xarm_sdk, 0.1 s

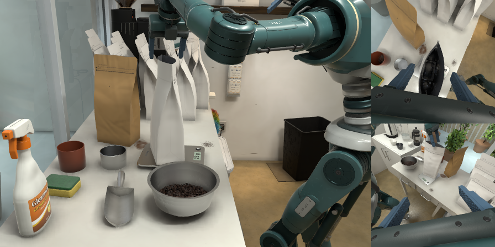R 328 -92 472, 20 80 -56, 95 -2 32, 110. L 440 391 363, 37 -23 -90, -53 -85 -1, 80. Camera -312 1075 527, 65 -67 -36, -71 -70 2
right.set_servo_cartesian([327.5, -91.7, 471.8, 150.7, -49.7, 112.1])
right.set_gripper_position(850)
left.set_servo_cartesian([439.6, 391.5, 363.1, -179.4, -25.9, -32.5])
left.set_gripper_position(621)

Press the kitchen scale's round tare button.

right.set_servo_cartesian([327.6, -91.8, 472.0, 150.7, -49.7, 112.1])
left.set_servo_cartesian([435.3, 374.1, 394.5, -179.6, -26.4, -28.4])
